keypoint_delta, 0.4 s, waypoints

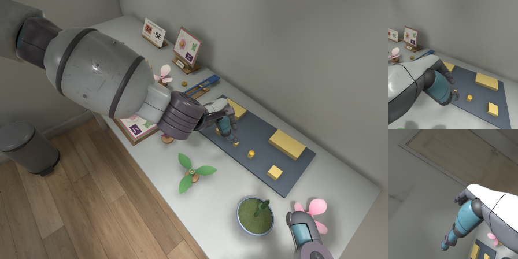R 161 187 12, 31 -7 95, 95 -2 -31, 119, tips 21 -14 152, 30 130 154, 6 130 155. L 126 503 376, 55 83 -11, -11 -5 -99, 14, tips 21 -34 153, 23 -82 155, 9 -54 93. Camera 1473, 1 79 61, 100 -1 0

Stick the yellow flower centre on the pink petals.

R500500500499500500499500501t500500500m500500500 L564547466507500520499498530t500500500i500500500m500500500
